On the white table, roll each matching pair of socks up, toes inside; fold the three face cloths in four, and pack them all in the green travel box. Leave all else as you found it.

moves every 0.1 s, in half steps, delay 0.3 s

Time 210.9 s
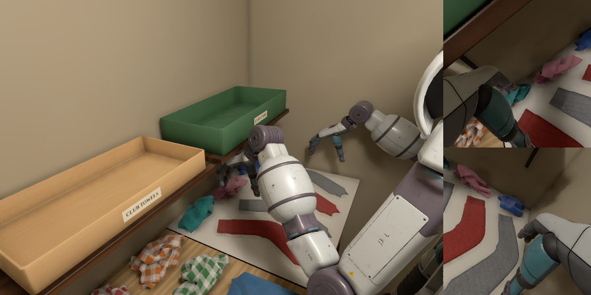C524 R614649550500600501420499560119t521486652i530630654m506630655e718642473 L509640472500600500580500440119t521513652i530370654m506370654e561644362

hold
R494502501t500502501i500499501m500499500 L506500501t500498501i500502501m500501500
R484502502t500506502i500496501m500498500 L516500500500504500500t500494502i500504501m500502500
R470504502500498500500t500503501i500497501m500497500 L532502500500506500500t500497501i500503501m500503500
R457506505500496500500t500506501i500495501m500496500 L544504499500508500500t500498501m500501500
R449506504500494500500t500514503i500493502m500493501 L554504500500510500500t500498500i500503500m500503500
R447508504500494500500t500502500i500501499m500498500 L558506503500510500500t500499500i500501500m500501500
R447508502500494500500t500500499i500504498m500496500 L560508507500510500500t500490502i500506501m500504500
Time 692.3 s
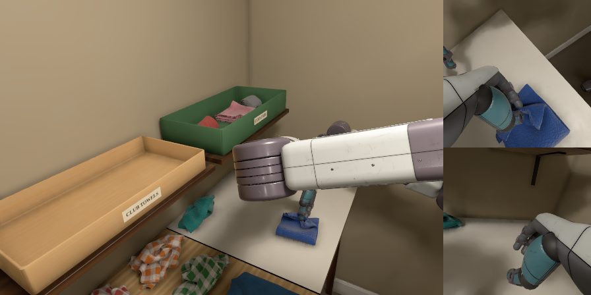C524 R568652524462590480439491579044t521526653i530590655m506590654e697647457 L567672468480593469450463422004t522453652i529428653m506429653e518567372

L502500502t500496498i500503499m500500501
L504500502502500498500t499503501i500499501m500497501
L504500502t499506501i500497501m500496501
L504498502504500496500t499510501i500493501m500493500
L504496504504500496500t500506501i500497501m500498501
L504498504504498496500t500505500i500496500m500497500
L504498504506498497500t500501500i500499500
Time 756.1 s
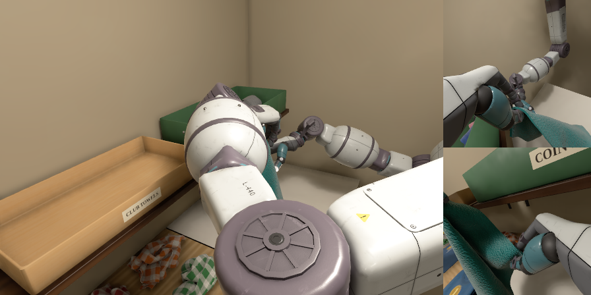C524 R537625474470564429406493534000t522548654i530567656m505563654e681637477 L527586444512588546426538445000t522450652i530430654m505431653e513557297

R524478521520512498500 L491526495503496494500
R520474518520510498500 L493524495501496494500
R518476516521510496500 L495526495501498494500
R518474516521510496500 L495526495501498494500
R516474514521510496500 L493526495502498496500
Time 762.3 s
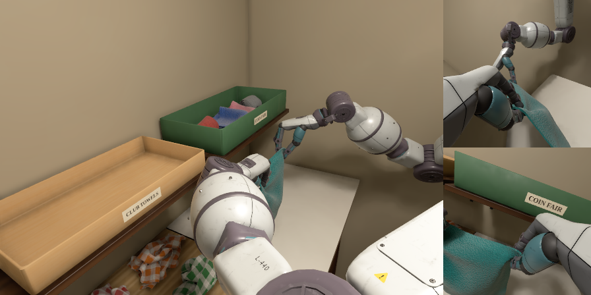C524 R550616487465593492419474552000t522548654i530567656m505563654e689632485 L522621440514584552443550435000t522450652i530430654m505431653e520572289

R504546496498502498500 L506544499500498498500
R509542493498502496500 L509540495498500498500
R518534488498504496500 L520534488496502498500e504506496
R528530483499504494500 L528530481496502498500e505502491
R537528478499502494500 L537528476496502496500e506502485
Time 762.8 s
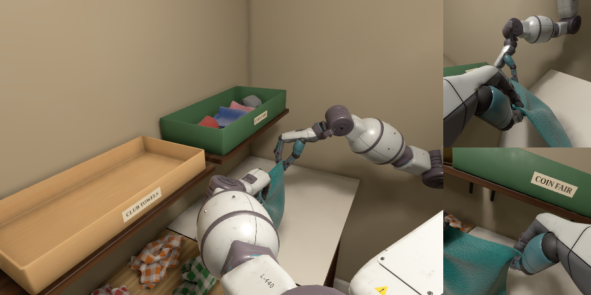C524 R551628487466594492420476554000t522548654i530567656m505563654e694635480 L523633440514584552445550433000t521450652i530430654m505431653e522578289

R539528476499502492500 L539528476496504496500e508506485
R537528476497504492500 L537528478496504496500e508506487
R533526480499504492500 L533526480496502498500
R531530479499504492500 L531532479494500497500
R531532479499504492500 L533532480494500497500
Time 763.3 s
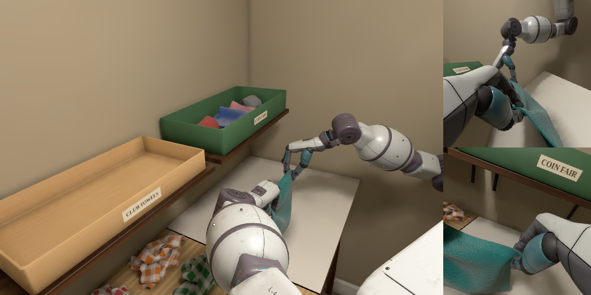C524 R560635482471595491420481557000t522548654i530567656m505563654e701637476 L532640435517585549445550433000t521450652i530430654m505431653e524579286

R531530479499504492500 L532528482494500497500
R533530480499502492500 L533528480494500497500
R533530480499502492500 L534530482494500497500
R532530482499500492500 L533532480e505500491
R531532479499500492500 L532530482496500498500
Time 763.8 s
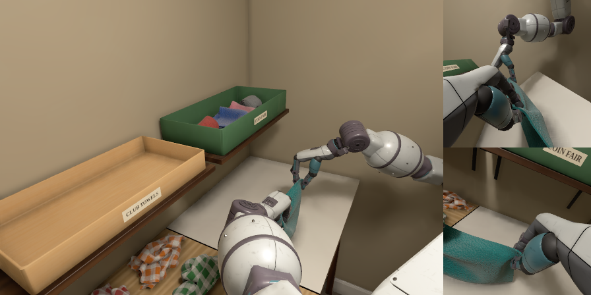C524 R568643476477597491421487560000t522548654i530567656m505563654e707639471 L540648429519587545446548430000t521450652i530430654m505431653e526580283

R530530481499500492500 L530528481496498498500
R531532479499498494500 L533530480494498497500
R530530481499498494500 L531532479496496498500
R531532479499498494500 L530532481496496498500
R530530481499498494500e532492498 L532532482496496496500
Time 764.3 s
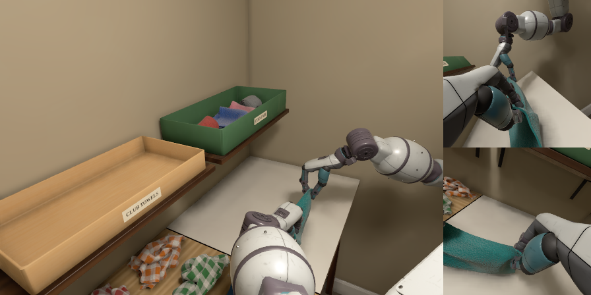C524 R576651471483598490420492560000t522548654i530567656m505563654e714639468 L548656424521589542448546428000t521450652i530430654m505431653e528581280

R526526485500496496500e528492501 L526524485
R517518490500496496500e520494500 L520518488498498498500
R509512493e510500497
R502502498e504498500 L502502498
hold
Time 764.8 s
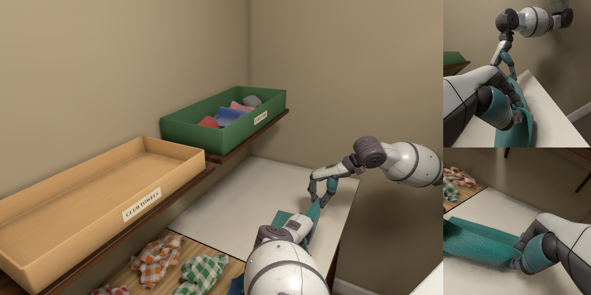C524 R583658467488599490418496558000t522548654i530567656m505563654e721638467 L555663420522589540451545425000t521450652i530430654m505431653e530583278

hold
hold
hold
R491500505 L496500502
R483500508500498498500 L489502505500498500500
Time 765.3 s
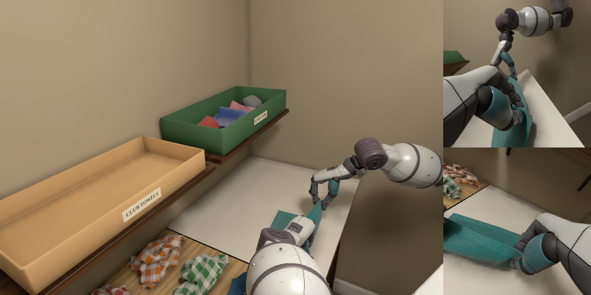C524 R583658467488599490418496558000t522548654i530567656m505563654e722638467 L555663420522589540451545425000t521450652i530430654m505431653e530583277

R470500513498496498500 L483502508500496500500
R464502518498496496500 L481504510500494500500
R461502522498496496500 L478506512500494500500
R461506520499496494500 L478508512500494500500
R462508518496496496500 L477508511500494500500
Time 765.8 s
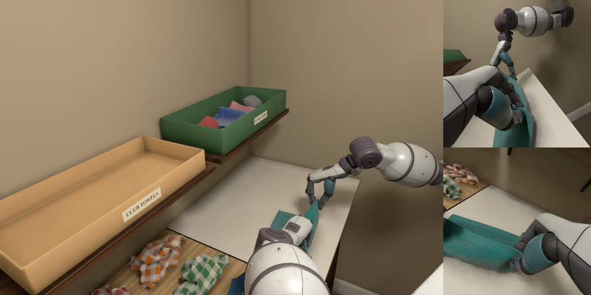C524 R578658469490599489417498556000t522548654i530567656m505563654e716638469 L552663421521589541453545424000t521450652i530430654m505431653e530583278

R462510518495496495500 L477508511500494500500e495500509
R462514518495496495500 L477508511500494502500
R462516518495494493500 L476510513500494502500
R464518516495494493500 L478514512
R466520516495496495500 L479514510500496500500
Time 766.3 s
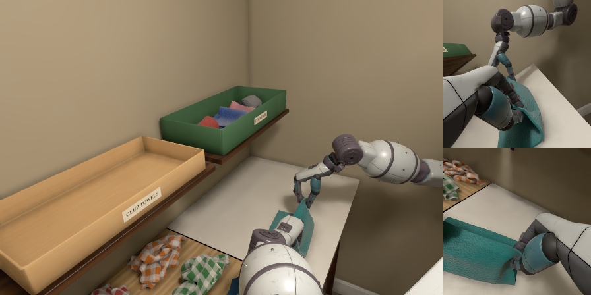C524 R569661474495599485415504553000t522548654i530567656m505563654e704638473 L547665424519589541457545422000t521450652i530430654m505431653e529584280

R468522516495496493500 L479514508500496500500
R468524514495494493500 L481516508500496498500
R468526514497494494500 L483518508500496498500
R472530513495494493500 L483518508
R478526512497496494500 L487516507498498500500
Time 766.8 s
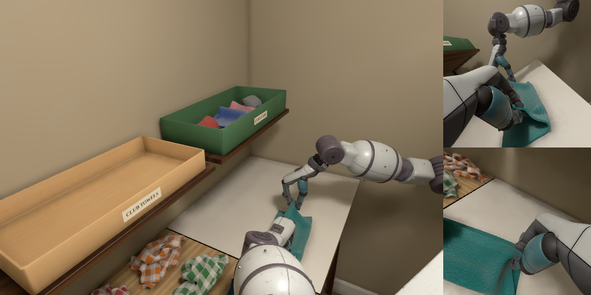C524 R561666478502598481413512549000t522548654i530567656m505563654e694638476 L541669427517589542460545421000t521450652i530430654m505431653e530587283

R485520508498496496500 L489512505498498500500
R492512503500498498500
L498502500
hold
hold
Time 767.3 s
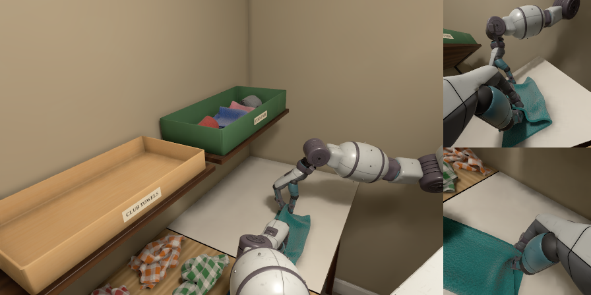C524 R556672480508597478412517545000t522548654i530567656m505563654e687637477 L538672428518589541462545419000t521450652i530430654m505431653e530590285

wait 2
R498502502 L500502500
R496504502498500498500 L500502500500500498500
R494508503 L498506502
R493510505498498496500 L496506502498500496500
R493512505498498496500 L496508502
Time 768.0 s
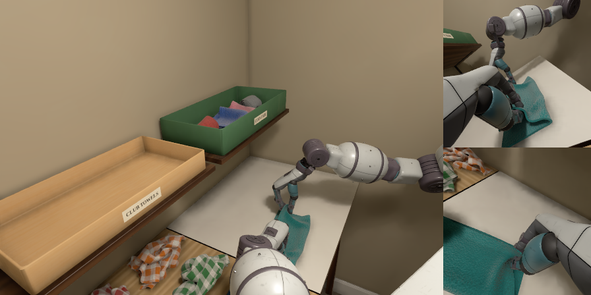C524 R556672480508597478412517545000t522548654i530567656m505563654e687637477 L538673428517589541462545419000t521450652i530430654m505431653e530590285

R491510505498498496500 L496506502498500496500
R491512505 L498508502
R491512507498500496500 L498508502498502498500
R493510505 L498506502498502498500
R494508503 L498504502
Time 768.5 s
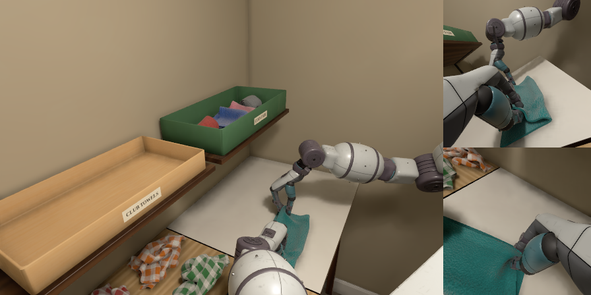C524 R554675481511597477413521544000t522548654i530567656m505563654e684637478 L538674429520589541463546419000t521450652i530430654m505431653e531592286

R498506502500498500500
L500502500
R500498500500500500500
hold
R500500500
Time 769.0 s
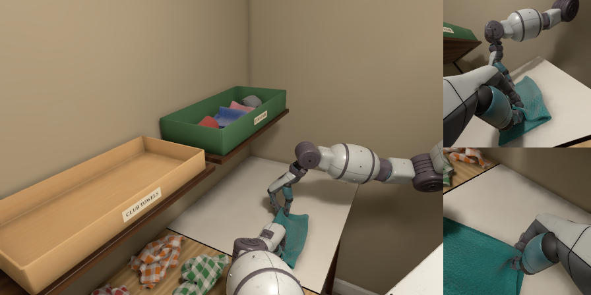C524 R553677482513596476413522543000t522548654i530567656m506563654e682636478 L537675429522589540463545419000t521450652i530430654m505431653e531592288

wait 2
L498500500
R498500502 L496500502e496496504
L492500501500498498500e496496504
R496502502 L492500503
hold
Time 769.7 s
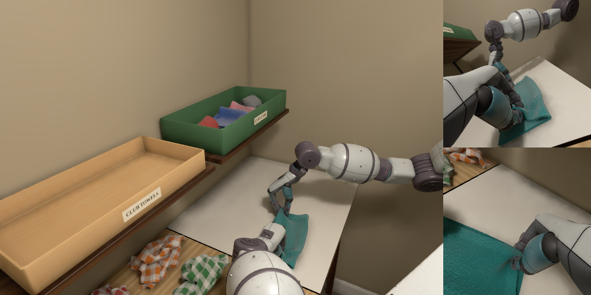C524 R553676482513596476413522543000t522548654i530567656m506563654e682636478 L537675429522589540463545419000t521450652i530430654m505431653e530592288

R498500500 L498500502
hold
hold
hold
Rt501516495
Rt500511496i500492497m500500499 Li499507498
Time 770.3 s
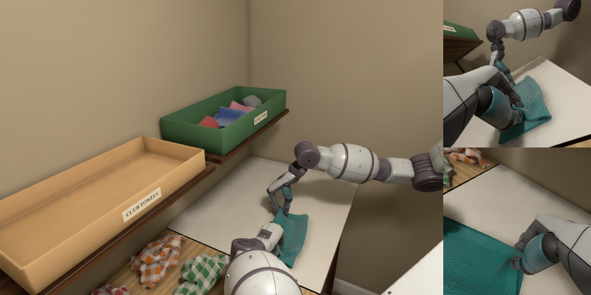C524 R552677483513596476413522543000t522548654i530567656m506563654e681636478 L536675429522589540464546419000t521450652i530430654m505431653e530592288

R498500502t500503498i500499498m500505500 L498500498t501496499i499505498m501500500
R496500502t499503499i500498499m500503501 L498500496t501502501i499501500m500498501
R496500504t499499499i500501499m500506501 L498500496500500502500t501508501i500496500m500494501
R496500502t500500499 L498500496t501506501i500498500m500497501
R494498503t500496499i499503499m500506500 L496500496t501509501i500494500m500494501
R494498503500498500500t500499499i499501499m500501500 L497500494t500503500i500498500m500499500
R494498503t500495500i499504499m500503500 L497500494t500505500i500495500m500496500
R494498501t500498500i500502500 L497500494t500501500i500499500m500499500
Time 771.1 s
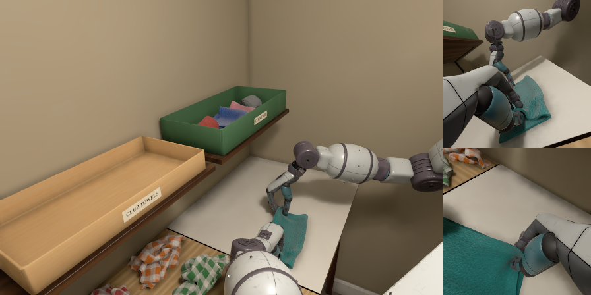C524 R551676483513596476413523543002t521547653i530569655m505569655e680636478 L535675428522589540464545419009t521456653i530428654m506427654e530591287

R492498501t500495501i501506501m500505500 L497498494t500504500i500496500m500496500
R492498503t500498501i501502501m500503500 L497498492t500501500i500498500m500498500
R492496503500502500500t500495500i500505500m500505500 L497498492498502502500t500505500i500495500m500495500
R491494505t500499500i500501500m500501500 L497498492t500501500i500498500m500498500
R489494505502504502500t501496500i500504500m500504500 L497496492496500502500t500505500i500496500m500496500
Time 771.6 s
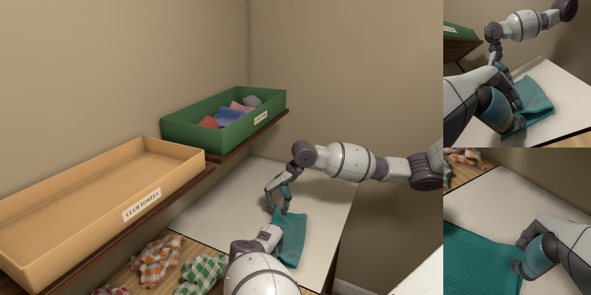C524 R550676484513596476412523543012t521542653i530574655m505574655e678636478 L534675427521589540464545419019t521462653i530423654m506423655e530591286

R489494507502504504500t501499500i500501500m500501500 L495496489494498503500t500502500i500499500m500499500
R489492505504504504500t500496500i500504500m500504500 L495494489492500503500t500505500i500496500m500495500
R489490507504506504500t500499500i500501500m500501500 L495492489492500503500t500501500i500499500m500498500
R489492505t500496500i500504500m500504500 L495494491494500503500t500504500i500495500m500495500
R494496503502504504500t500494500i500506500m500506500 L497496494496500502500t500507500i500493500m500494500
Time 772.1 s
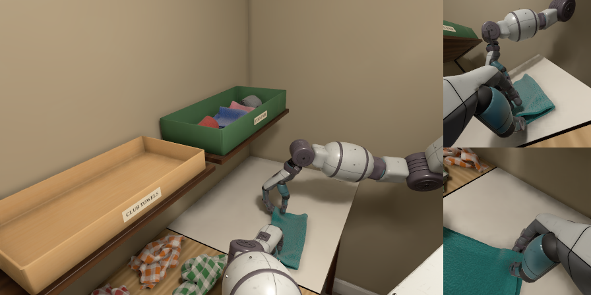C524 R547675485511597476413521545019t522538653i530578655m505578655e677636478 L533674424520591537463542417027t521466653i530418654m506418655e529587285

R496498502t500490500i500509500m500509500 Lt500508500i500492500m500493500
Rt500491500i500508500m500509500 Li500495500
L500500500
hold
Ri500501500
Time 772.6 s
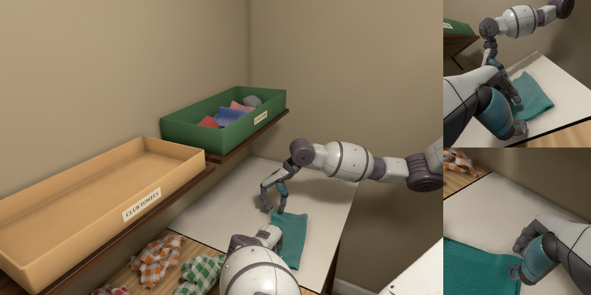C524 R545673486508597478414518548036t521530653i530586655m505586655e676636477 L533673422519593533462538416044t521474653i530410654m506410655e528585285

hold
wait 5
R500496504 L504500502496500504500
R499490508498502502500 L509502507491500507500i500499500m500499500
R500484514497506506500 L513502512487500511500
R502482518497508506500 L516506514482498512500t500501500e466458534
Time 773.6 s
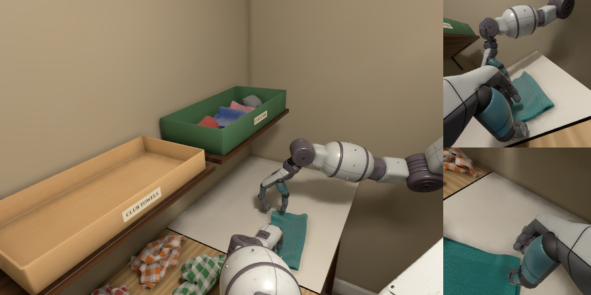C524 R545673486507597478414517548044t521526653i530590655m505591655e676636477 L533673422519593533462538415046t521475653i530409654m506409655e527584285

R504480521499508506500 L516506516480498512500e461450544
R503478525499510508500 L514506516480500512500t500501500i500499500m500499500e460450550
R505478527499510510500 L514508514480500512500
R507480527499510508500 L515510512481500510500
R505480525501508508500 L511506511483500508500
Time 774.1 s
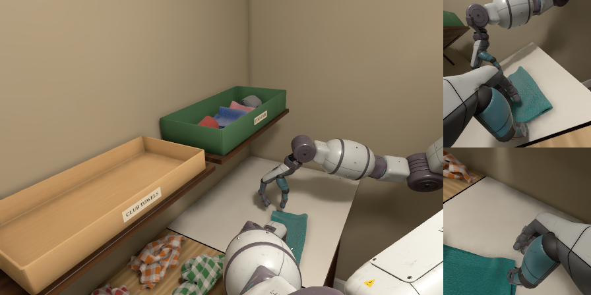C524 R545669490502597477416514552044t521526653i530590655m505591655e678636478 L536675425510597521460523411048t521476653i530408654m506408655e519575294

R504486521501506506500 L507506507485500504500
R503496510500504502500
hold
L500500500
hold
